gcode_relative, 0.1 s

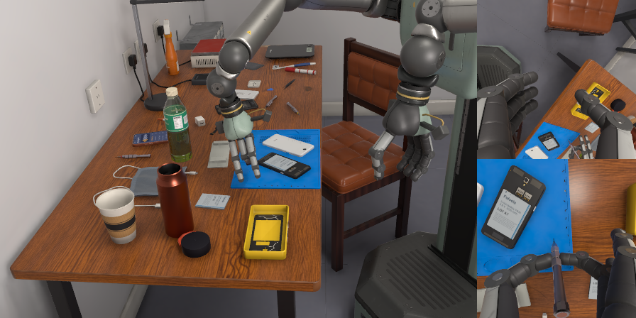R 611 -123 74, -23 13 -96, 51 86 -1, 5, tips 0 -13 129, 23 81 144, 0 10 131, -23 81 144. L 473 292 216, 18 0 -98, 98 -1 18, 52, tips 0 36 145, 23 -34 146, 0 -34 146, -23 -34 146. Base. Camera 1064 1002 770, -30 -82 -49, -92 39 -8

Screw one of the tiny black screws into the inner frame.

T1 G91 G1 X6.9 Y3.9 Z-4.2 A1.5 B2.1 C0.1 S0.0
T2 G91 G1 X0.0 Y0.0 Z0.0 A0.0 B0.0 C0.0 S52.3
